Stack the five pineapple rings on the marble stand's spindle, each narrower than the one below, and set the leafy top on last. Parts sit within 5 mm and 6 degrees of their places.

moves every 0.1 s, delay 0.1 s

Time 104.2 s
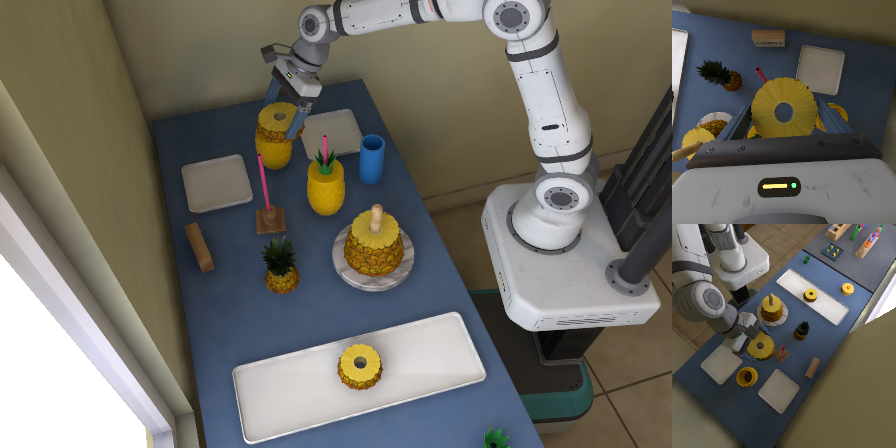C554 R473722479460588475447499584093e574638462

R547488469500488499500
R547493467500488500500
R546498465500488500500
R544503464500489499500
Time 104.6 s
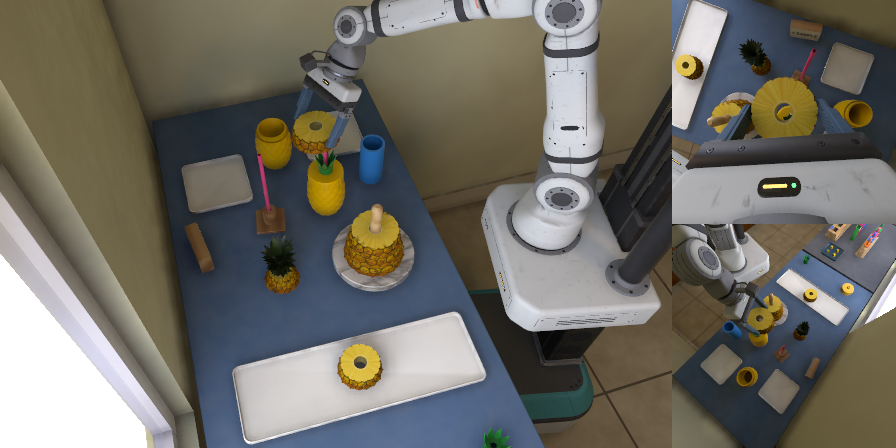C554 R493718465464588469433499574093e591630454

R543507462500489499500
R541512461500489499500
R539516462500491500500
R536521463499495500500
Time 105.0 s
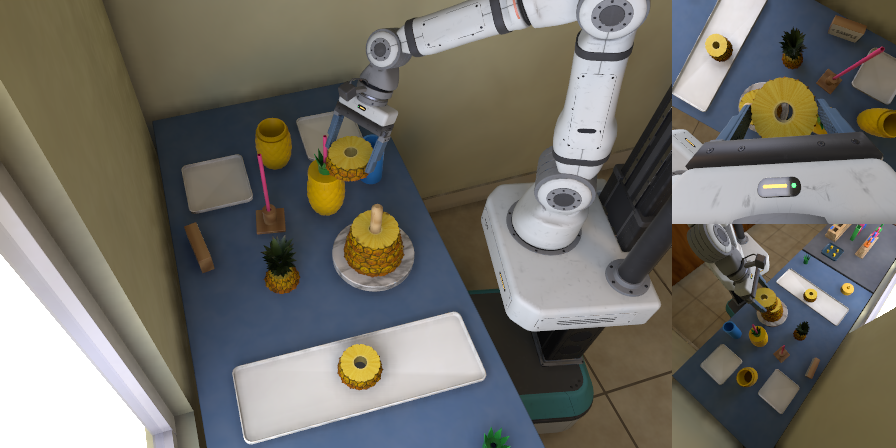C554 R510722449470588464422499563093e605627448

R531523465499498499500
R522523474
R513520484
R506511494
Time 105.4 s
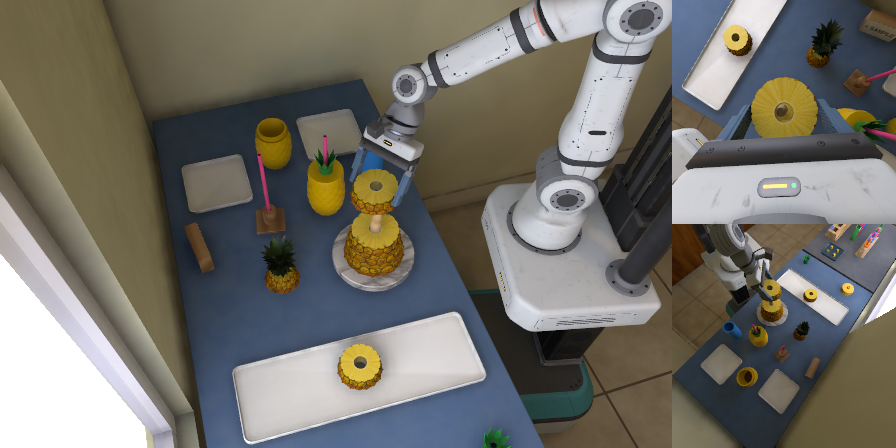C554 R522732437472588463421500561093e613626445

R502503499
hold
R500499500
R500501500
R500507500
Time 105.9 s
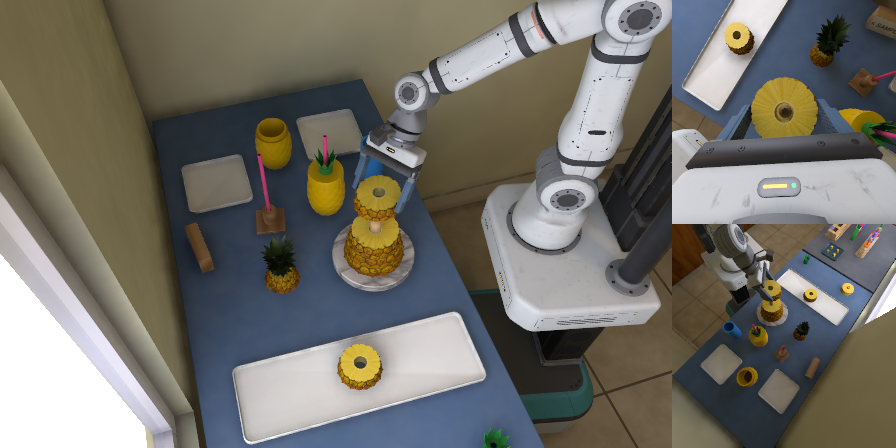C554 R522734436472588463421500561093e612626445

R500514501
R499518501
R500520500
R500526500
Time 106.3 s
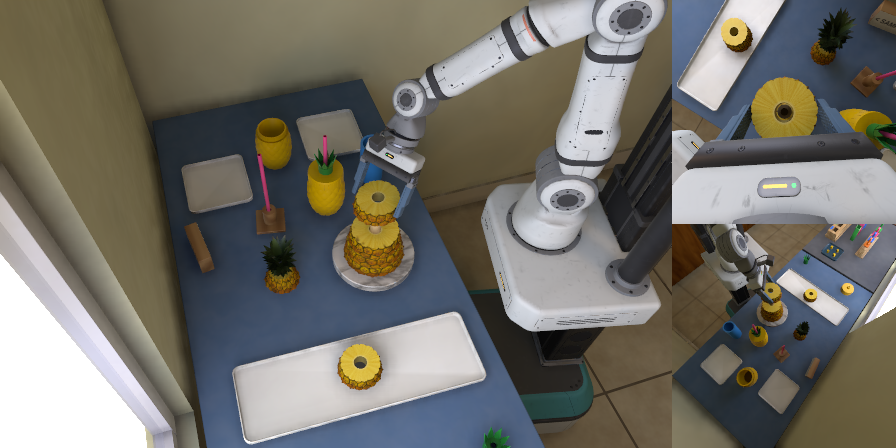C554 R522739436472588462421500561093e608627446

R500532500
R500532500
R500527500
R501520501
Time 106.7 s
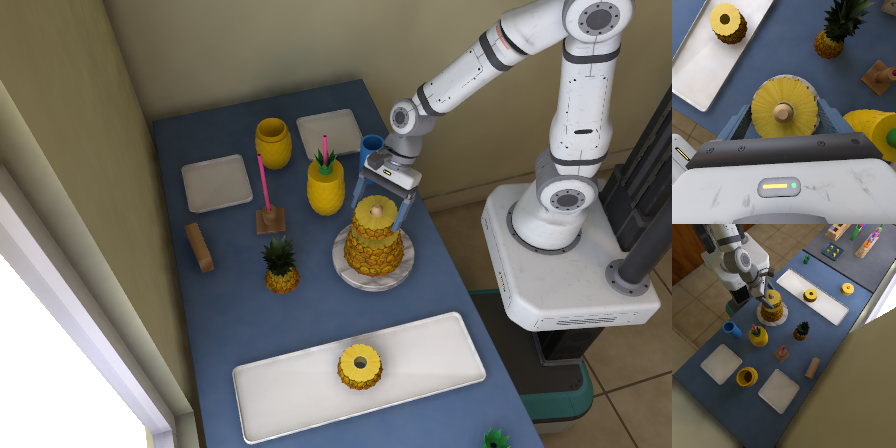C554 R522751436472588463420500561093e597628448

R500514501
R500506500
hold
hold
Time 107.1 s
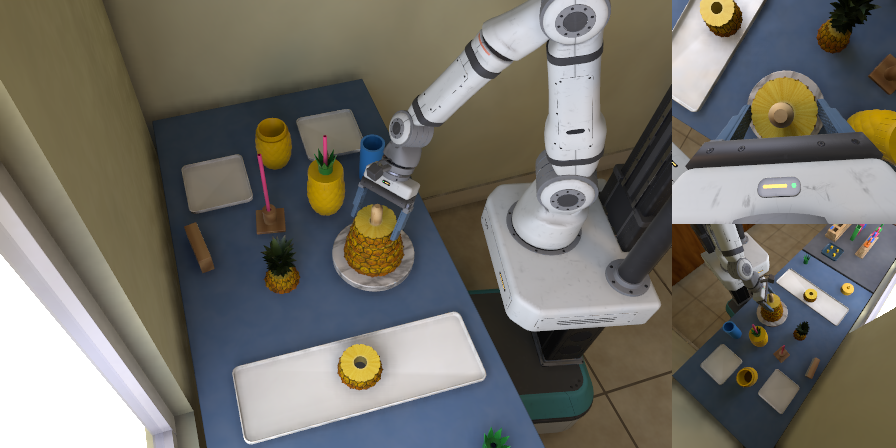C554 R522758436472588463421500561093e591630449

R500501500
R500503500500500501517
hold
R500502500
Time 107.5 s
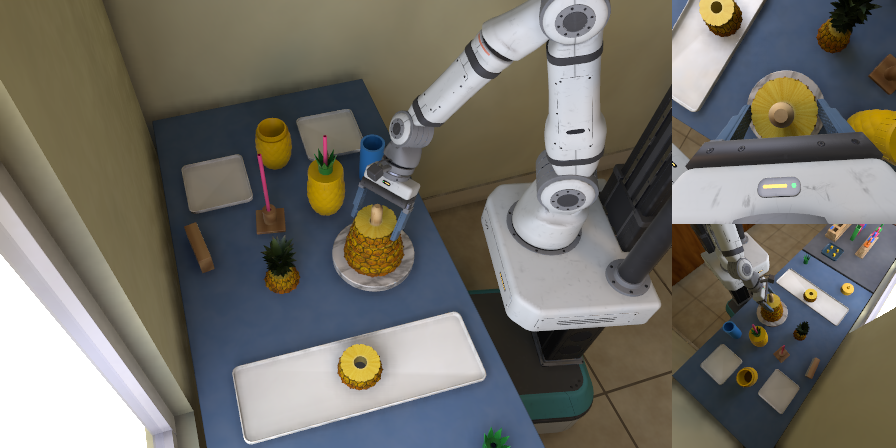C554 R522758436471588462421500561093e591630449

hold
hold
hold
R501498501
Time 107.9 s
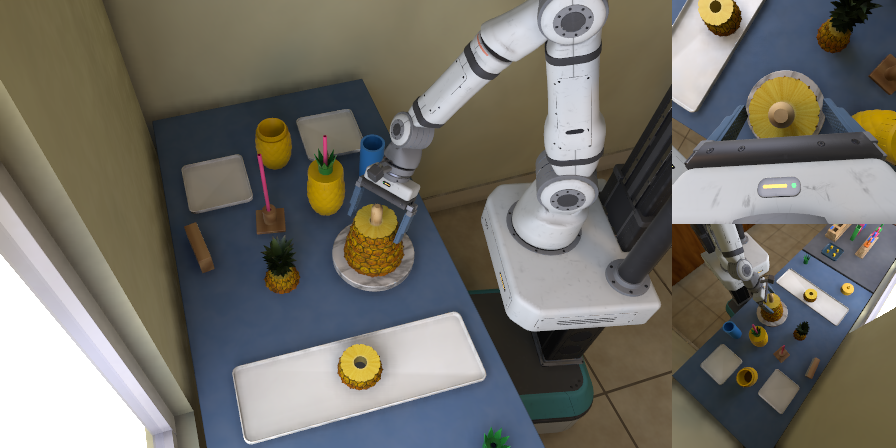C554 R522758436471588463420500561110e590630449

R505491506
R507482508
R501476493
R491475473499499501496
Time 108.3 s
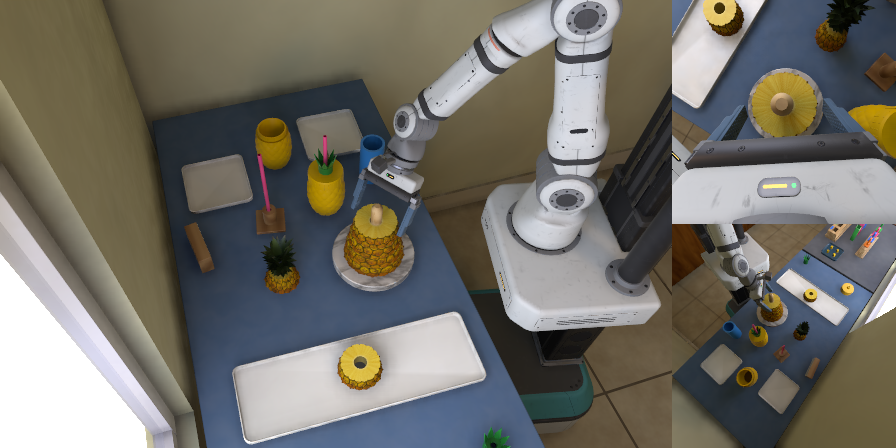C554 R524753438471588462421500561110e595629449

R487483455498498501500
R488493447498498501500
R491504443498499501500
R493512442497499502500
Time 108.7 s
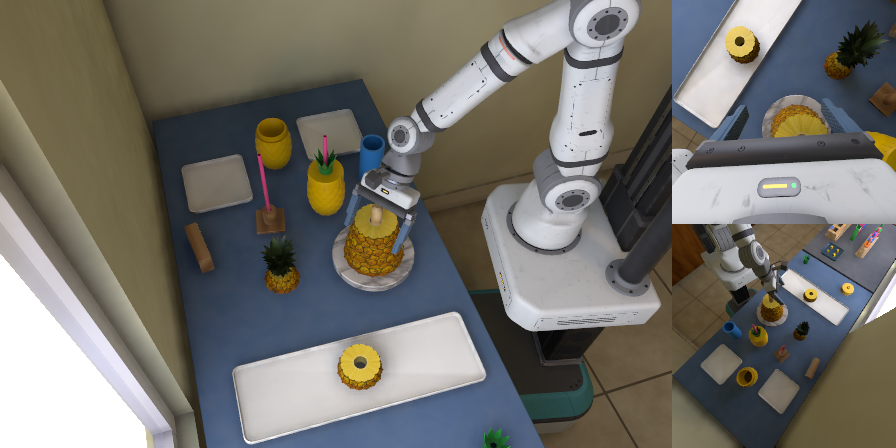C554 R519748419471587460419500559106e599628444

R496519444497499502500
R498524446497498502500
R499528448
R499532450498498501500
